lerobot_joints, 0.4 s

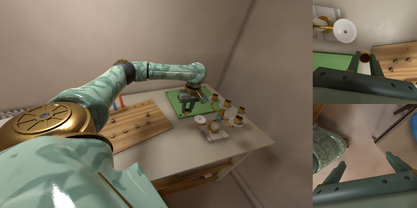R joints -2 8 25 113 139 138 72, 304 -399 771, 0 0 -100, 58 -82 0, 110. L joints 88 49 -86 91 119 -107 132, 516 292 971, -2 0 -100, -84 55 1, 27. Torso joints 346. Base. Head 50 41. Camera 117 65 1390, 48 58 -66, 77 -64 0
{"right_j1.pos": -2.3, "right_j2.pos": 7.8, "right_j3.pos": 24.7, "right_j4.pos": 113.2, "right_j5.pos": 138.7, "right_j6.pos": 138.1, "right_j7.pos": 71.9, "right_grip.pos": 100, "left_j1.pos": 87.7, "left_j2.pos": 49.4, "left_j3.pos": -85.6, "left_j4.pos": 90.8, "left_j5.pos": 119.0, "left_j6.pos": -107.5, "left_j7.pos": 132.5, "left_grip.pos": 25, "t1.pos": 345.9, "forward.pos": 0.0, "left.pos": 0.0, "turn_left.pos": 0.0, "pan.pos": 50.1, "tilt.pos": 41.1}

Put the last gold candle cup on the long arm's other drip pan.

{"right_j1.pos": -2.3, "right_j2.pos": 7.9, "right_j3.pos": 24.8, "right_j4.pos": 113.2, "right_j5.pos": 138.8, "right_j6.pos": 138.2, "right_j7.pos": 71.9, "right_grip.pos": 100, "left_j1.pos": 92.1, "left_j2.pos": 39.2, "left_j3.pos": -86.6, "left_j4.pos": 80.5, "left_j5.pos": 122.7, "left_j6.pos": -110.5, "left_j7.pos": 138.2, "left_grip.pos": 16, "t1.pos": 345.9, "forward.pos": 0.0, "left.pos": 0.0, "turn_left.pos": 0.0, "pan.pos": 50.1, "tilt.pos": 41.1}
